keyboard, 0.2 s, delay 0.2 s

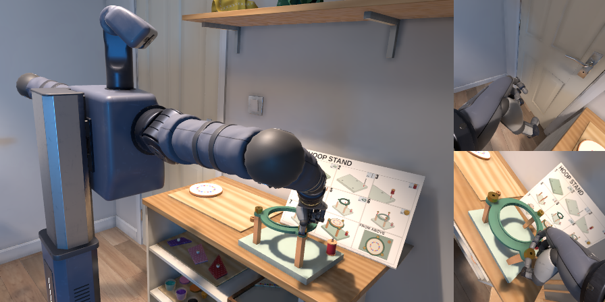R 235 469 875, 1 100 -1, 34 0 94, 10, tips 18 29 106, 18 64 108, 7 44 64, -10 41 57, -22 41 52. L -357 388 1522, 64 71 31, 44 0 -90, 39, tips 15 -10 115, 15 -84 116, 6 -43 74, -10 -40 66, -21 -39 60. Base. Camera 600, 1 26 96, 100 -4 0

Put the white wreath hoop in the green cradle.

R> e12 x10 middle 0 1 -1 little 0 1 -1
